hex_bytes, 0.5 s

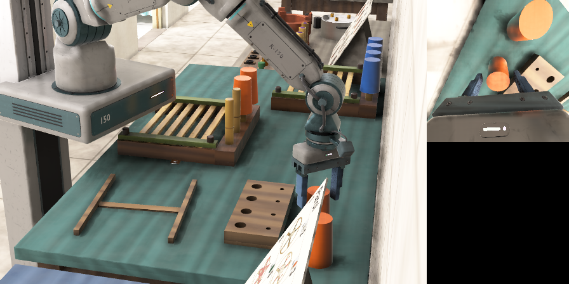R 215 681 1294, 0 100 0, -90 0 -44, 70. Base. Camera 1542, 0 40 92, 100 0 0

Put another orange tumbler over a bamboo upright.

7EA7FE68E8008008009E6800800800
